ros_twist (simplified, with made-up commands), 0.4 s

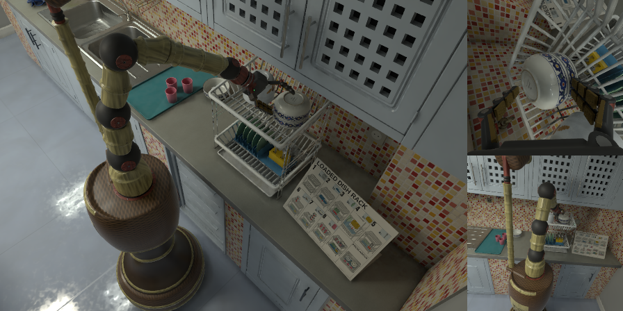R 697 21 425, 74 -21 -63, -61 16 -77, 116. Base. Camera 171 -920 1424, 20 58 -79, 95 -32 0

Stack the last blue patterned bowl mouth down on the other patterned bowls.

twist: {linear: {x: -0.070, y: 0.019, z: 0.070}, angular: {x: 0.00, y: 0.00, z: 0.00}}
gripper: {position: 0.116}
cmd_vel: {linear: {x: 0.000, y: 0.000}, angular: {z: 0.000}}
